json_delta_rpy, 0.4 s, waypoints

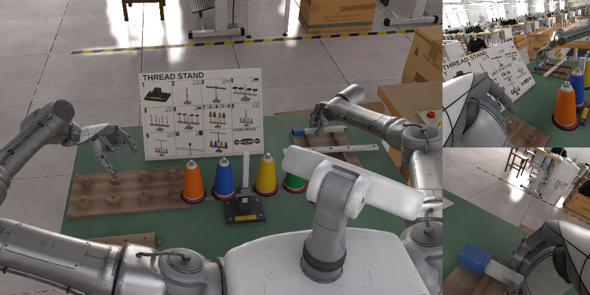R 883 -281 41, 0 20 -98, 100 0 0, 24, tips 15 31 134, 25 71 135, 7 71 135, -11 43 72. L 567 367 244, -17 -45 -87, -81 57 -14, 47, tips 12 -8 134, 16 -94 136, 7 -47 80, -11 -43 72. Base. Camera -358 210 1028, 76 -9 -64, -12 -99 -1

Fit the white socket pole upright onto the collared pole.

{"right": {"position": {"x": -0.1, "y": -0.1, "z": 0.2}, "grip": 0.09, "thumb": {"thumb_x": 0.2, "thumb_y": 6.3, "thumb_z": -1.3}, "index": {"index_x": -0.5, "index_y": -5.2, "index_z": -1.1}, "middle": {"middle_x": 0.0, "middle_y": -5.8, "middle_z": -2.2}, "ring": {"ring_x": 0.0, "ring_y": 0.1, "ring_z": -2.6}}, "left": {"position": {"x": -0.2, "y": 0.1, "z": 0.1}, "thumb": {"thumb_x": 0.1, "thumb_y": -0.5, "thumb_z": 0.0}, "index": {"index_x": 0.0, "index_y": 0.4, "index_z": 0.0}, "middle": {"middle_x": 0.0, "middle_y": 0.0, "middle_z": 0.1}, "ring": {"ring_x": 0.0, "ring_y": 0.0, "ring_z": 0.1}}}
